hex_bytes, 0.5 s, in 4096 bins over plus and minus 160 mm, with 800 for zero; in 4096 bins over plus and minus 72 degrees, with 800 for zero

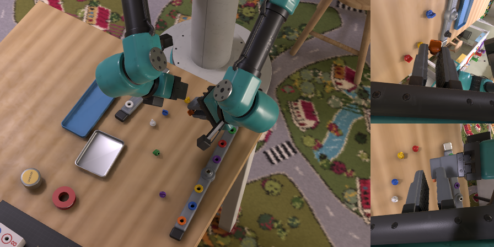R 9 1151 751, 65 71 27, 73 -50 -46, 15. L 57 1214 743, -63 64 43, -49 -76 43, 15. Camera 1301, 2 87 50, 100 -2 0

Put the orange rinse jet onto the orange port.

803865858800800800D716F78977AC7008FFC2AE43
